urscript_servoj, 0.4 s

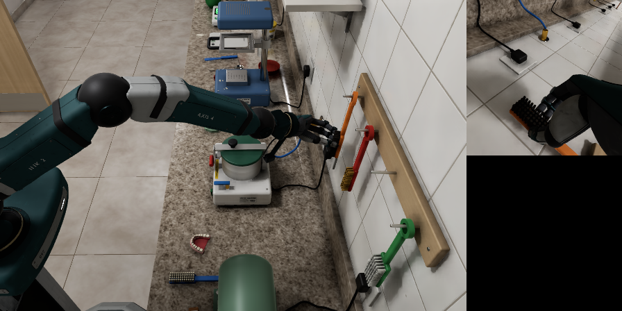R joints -22 56 67 -11 -89, 839 285 365, 91 -28 -31, 21 95 -22, 26, tips 15 25 124, 21 67 125, 4 64 125. Torso joints 884. Camera 570 -407 1032, 0 69 -72, 100 -1 -1
servoj([-0.3912, 0.9830, 1.1722, -0.1923, -1.5609])
rq_move(187)
set_thumb([0.015, 0.025, 0.124])
set_index([0.021, 0.067, 0.125])
set_middle([0.004, 0.064, 0.125])
set_torso([0.884])

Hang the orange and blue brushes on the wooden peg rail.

servoj([-0.3899, 0.9927, 1.1578, -0.1878, -1.5616])
rq_move(227)
set_thumb([0.016, 0.037, 0.122])
set_index([0.021, 0.058, 0.123])
set_middle([0.004, 0.060, 0.125])
